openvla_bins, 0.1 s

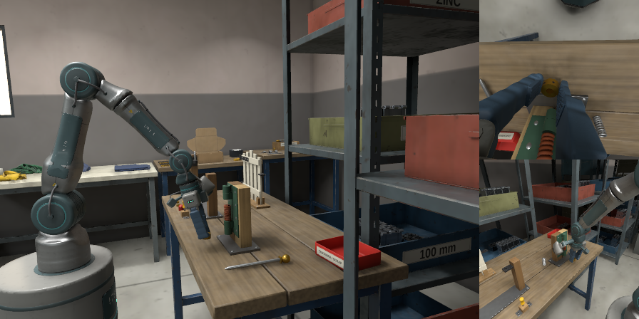R -115 240 1092, 29 95 12, -1 -12 99, 29. Camera 415, -3 -99 -12

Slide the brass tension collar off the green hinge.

128 133 128 128 129 128 69
